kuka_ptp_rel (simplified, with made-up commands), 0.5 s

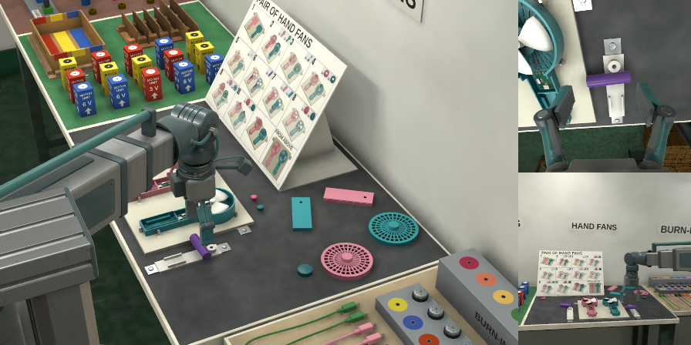R joints 55 82 54 50 0 -81 38, 372 -456 58, 1 0 -100, -100 5 -1, 76. Torso joints 659. Camera -844 -40 1084, 75 -33 -58, -41 -91 -1

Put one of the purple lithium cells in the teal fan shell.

PTP_REL {A1 0.16, A2 -0.89, A3 -0.5, A4 -0.5, A5 0.09, A6 0.92, A7 -2.56}
